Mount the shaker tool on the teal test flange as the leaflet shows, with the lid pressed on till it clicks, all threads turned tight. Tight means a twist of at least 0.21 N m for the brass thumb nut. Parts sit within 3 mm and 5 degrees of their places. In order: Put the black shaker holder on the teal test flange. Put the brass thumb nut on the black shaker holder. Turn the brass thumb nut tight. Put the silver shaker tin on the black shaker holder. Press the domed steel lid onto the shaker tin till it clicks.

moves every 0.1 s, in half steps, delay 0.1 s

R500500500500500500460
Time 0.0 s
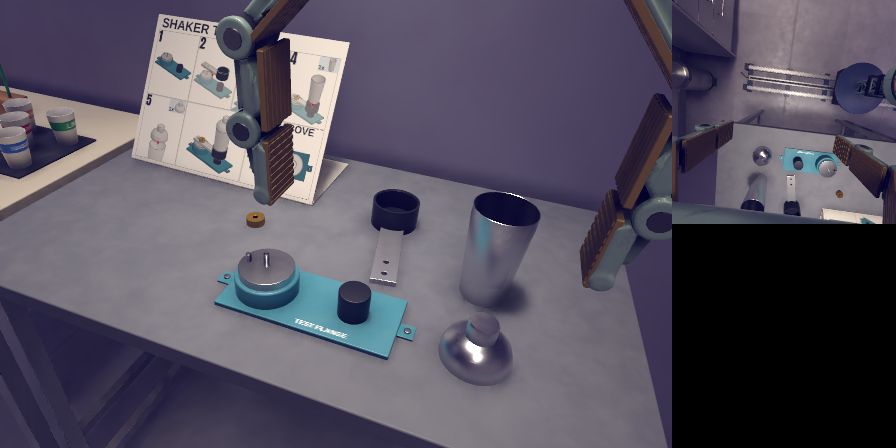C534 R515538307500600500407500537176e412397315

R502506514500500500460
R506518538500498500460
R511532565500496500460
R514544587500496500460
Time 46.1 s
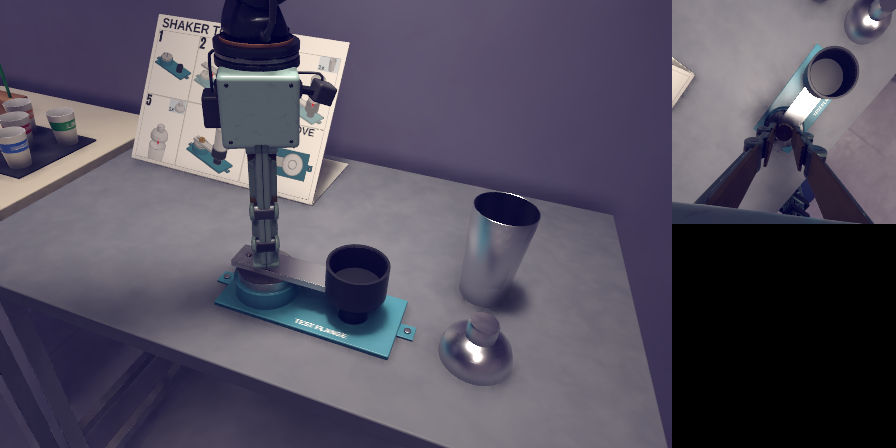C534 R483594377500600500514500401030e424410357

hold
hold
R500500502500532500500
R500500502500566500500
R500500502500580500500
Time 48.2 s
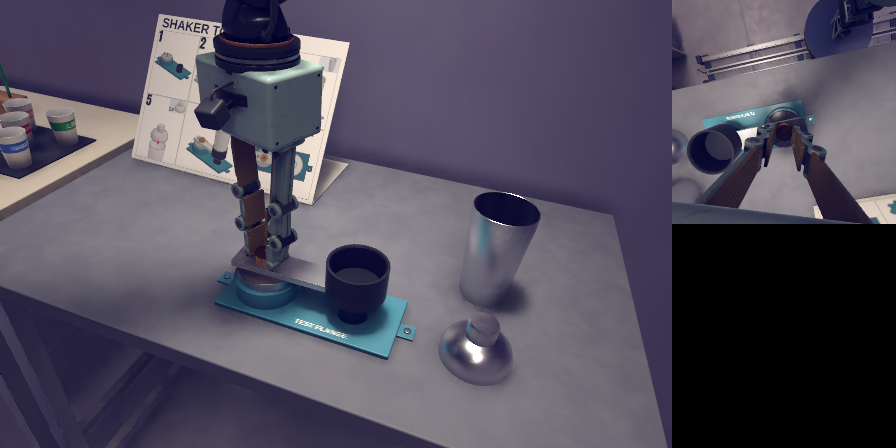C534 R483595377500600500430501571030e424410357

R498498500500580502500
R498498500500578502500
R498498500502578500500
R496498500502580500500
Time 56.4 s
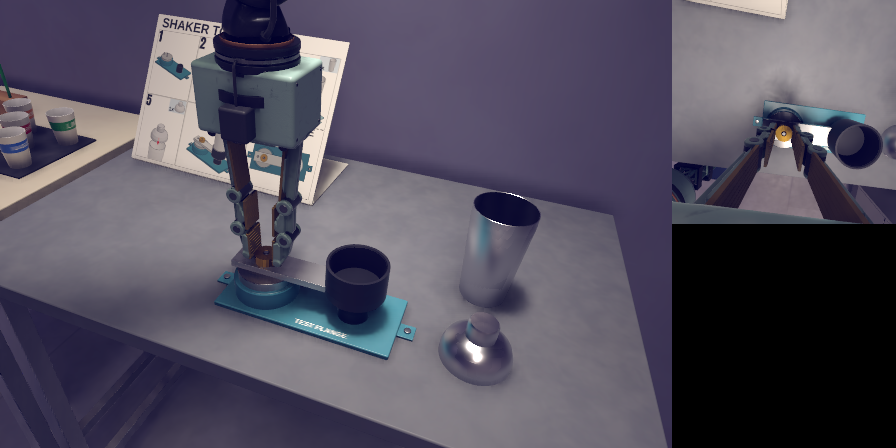C534 R483594377501600500592500461030e424410356

hold
R498500500500530500500
R498500500502556500500
R498500500500542502500
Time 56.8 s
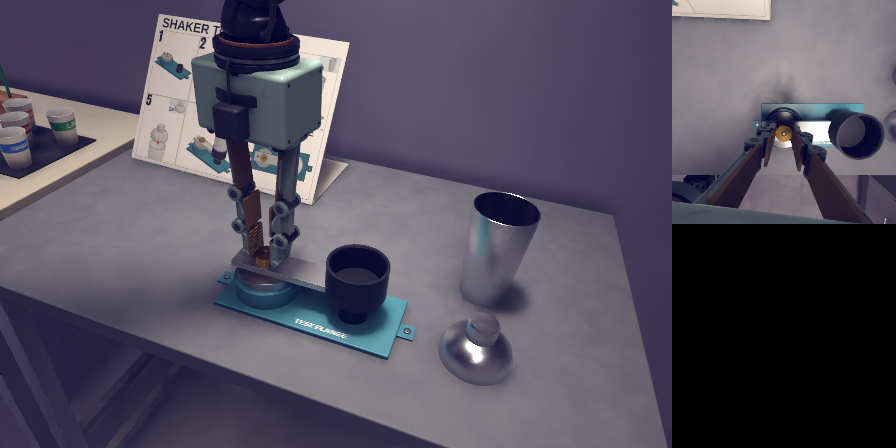C534 R483594378501600500585499447031e424410357

R496500498500518502500
hold
hold
R498500500500500502515
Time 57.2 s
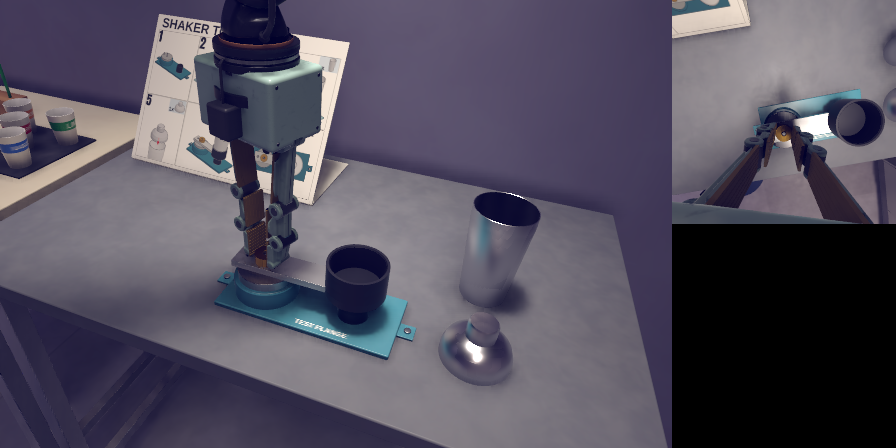C534 R483594377501600501577500436030e424410356

hold
hold
hold
hold
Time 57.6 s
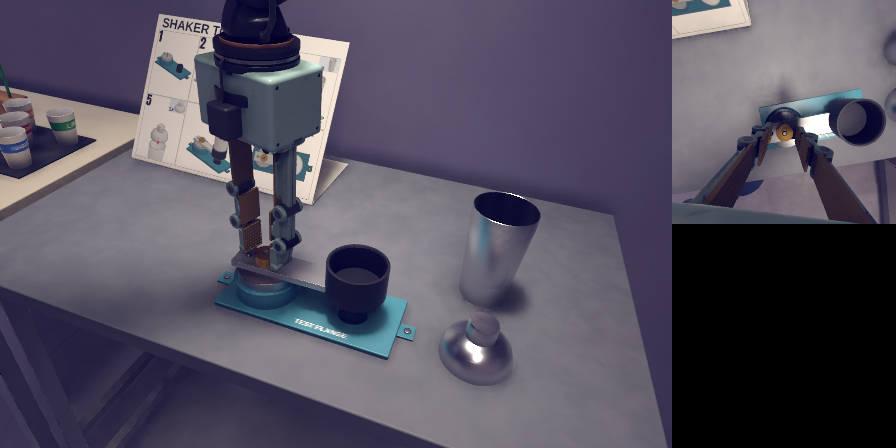C534 R483594378500600500577500436046e424410356

hold
R500500500500500500460
R500500500500500500460
R500500500500500500460
R500500500500500500460
R498500500500500500468
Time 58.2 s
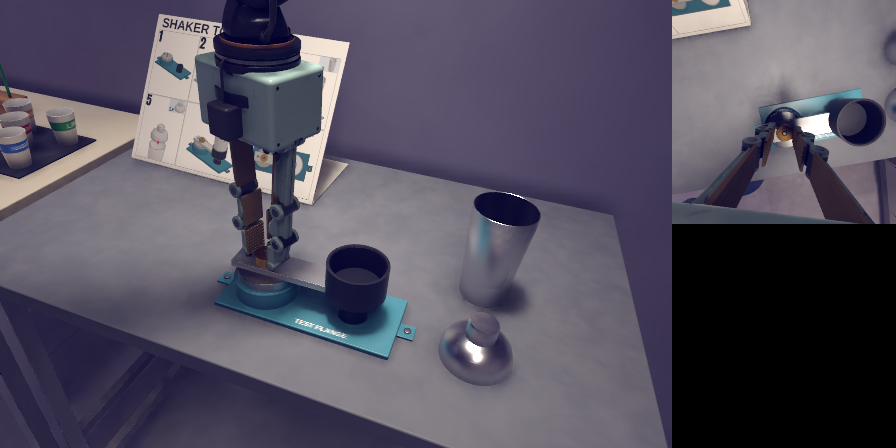C534 R483594377500600500577500436031e424410356

hold
R498500500498518500500
R498500500498550500500
R498500502500564500500
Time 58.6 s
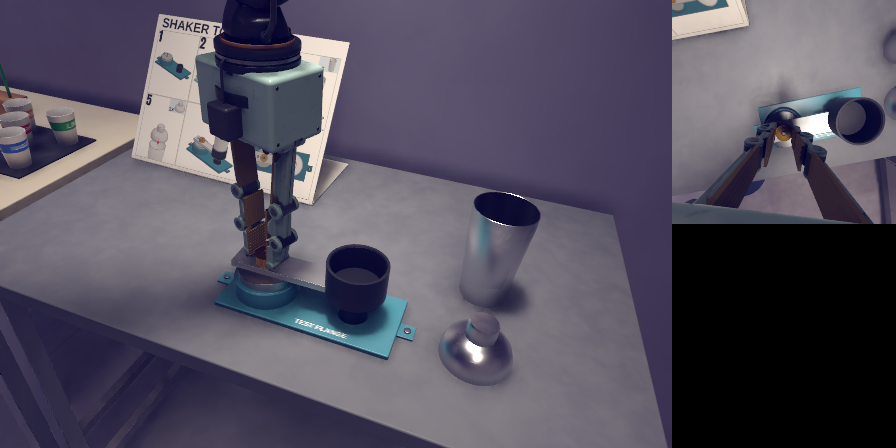C534 R483594377500600500574500433031e424410356

R498500500500542500500
hold
hold
R498500500500502502516
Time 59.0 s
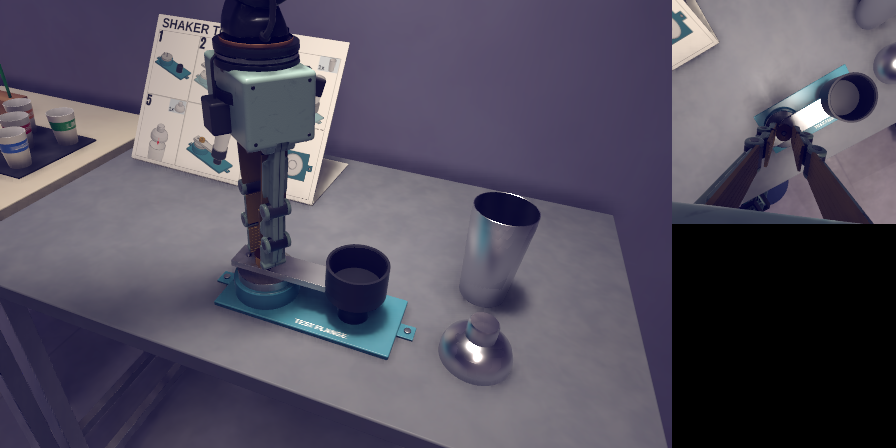C534 R483594377500600500551499414030e424410357

hold
hold
R498500500502502500500
hold
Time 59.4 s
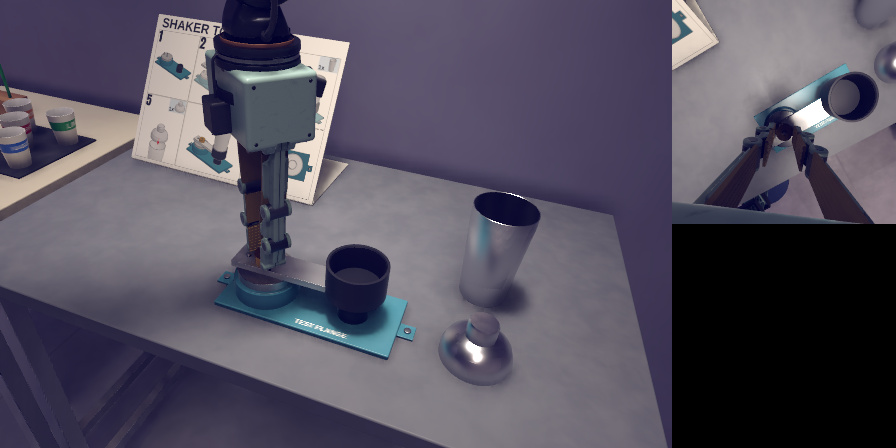C534 R483594377500600499551500414040e424410357

hold
hold
hold
R504476502500500500540
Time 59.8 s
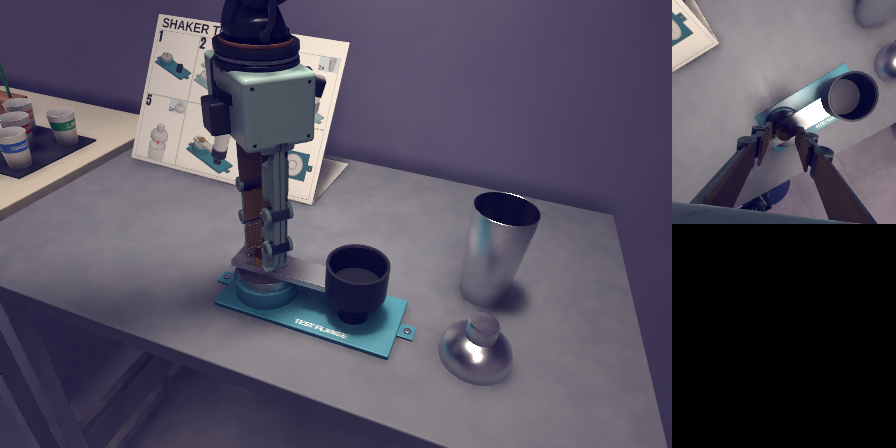C534 R483594377500600500550500414046e424410356

R514452500500500500540
R538436502500498500540
R569440503500498500540
R589448502498498502540
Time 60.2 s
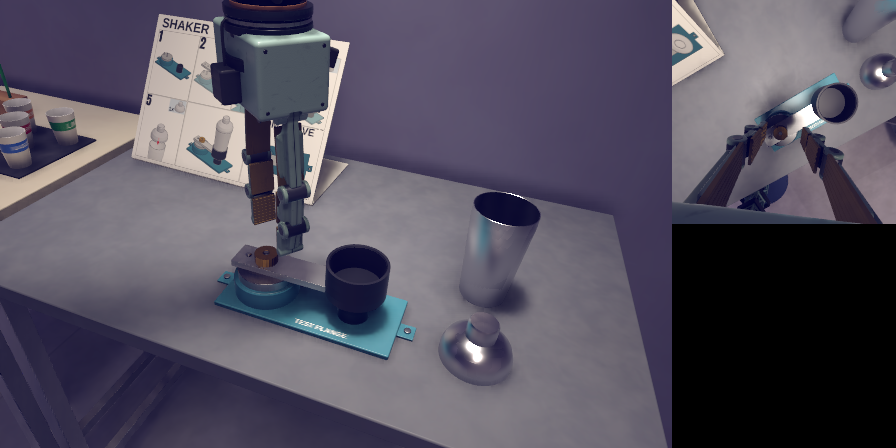C534 R489584378501600500551500414075e420406354

R599456501
R605464503500498500500
R607470502
R607472502500498498500
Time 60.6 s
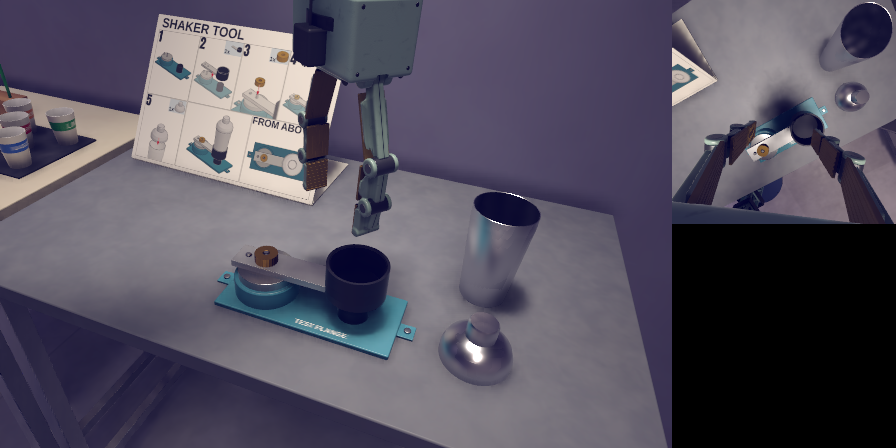C534 R510574378499600500552501415108e426410353

R609478504500498496500
R609482502500498496500
R611484502502496496500
R613488504
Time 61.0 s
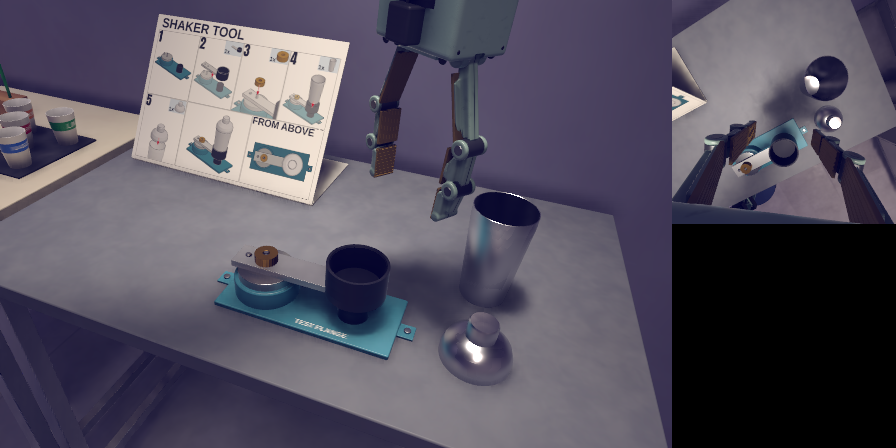C534 R533569379498600500554501416108e437419353

R609490502500498496500
R601496503
R589502502
R566510501501498494500
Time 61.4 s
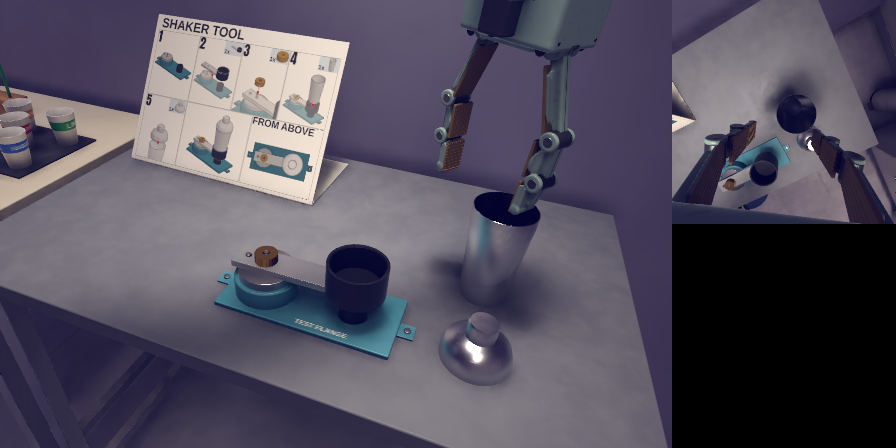C534 R555567380498600499555501416108e450433353

R542514501
R520510502
R506506501
hold
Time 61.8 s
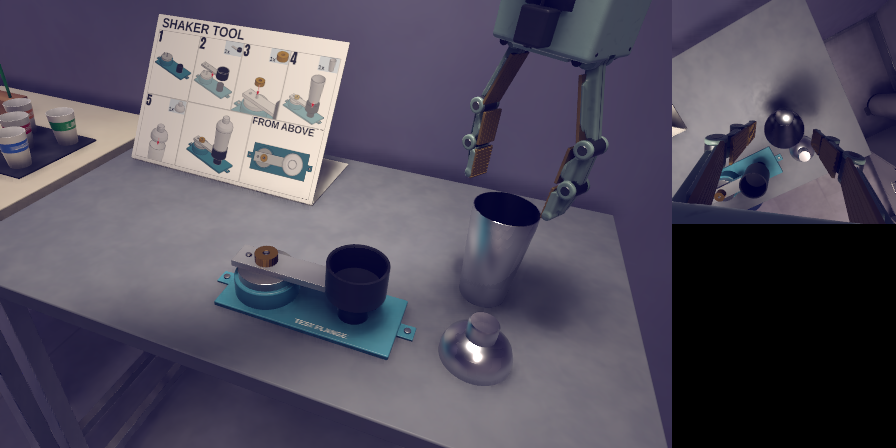C534 R563569380499600500556501417108e456441354

hold
R500516500
R498534498
R500544500
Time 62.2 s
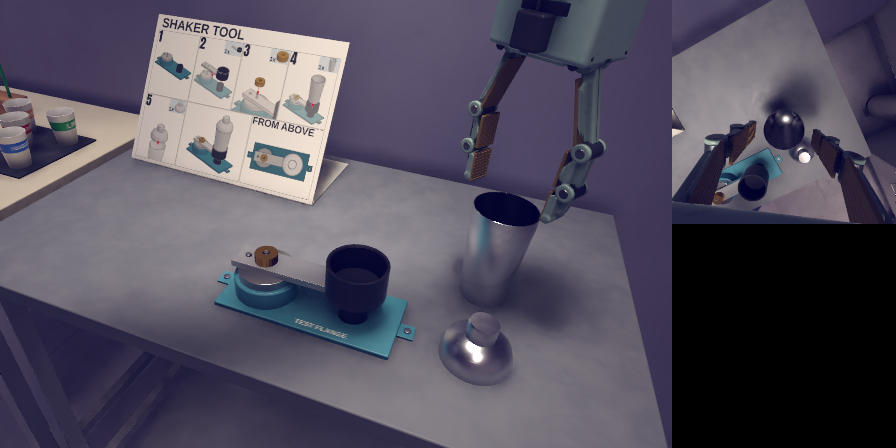C534 R562571380500600500556500417108e456441354

R500542500
R500534500
R500524500
R500510500
